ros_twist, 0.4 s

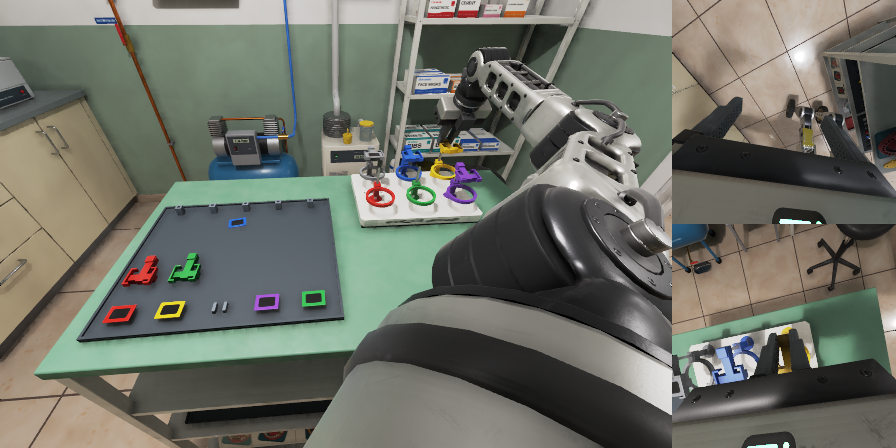R 250 -813 997, 27 -34 -90, -78 -63 0, 15. L 421 358 1069, 0 0 -100, 0 -100 0, 110. Base. Head -55 40. Camera 89 -70 1284, 44 -63 -64, -82 -57 0

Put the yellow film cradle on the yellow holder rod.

right_twist: {linear: {x: 0.000, y: 0.000, z: -0.033}, angular: {x: 0.00, y: 0.00, z: 0.00}}
right_gripper: {position: 0.000}
left_twist: {linear: {x: 0.000, y: 0.000, z: 0.000}, angular: {x: 0.00, y: 0.00, z: 0.00}}
left_gripper: {position: 0.110}
cmd_vel: {linear: {x: 0.000, y: 0.000}, angular: {z: 0.000}}
head: {pan: 0.00, tilt: 0.00}
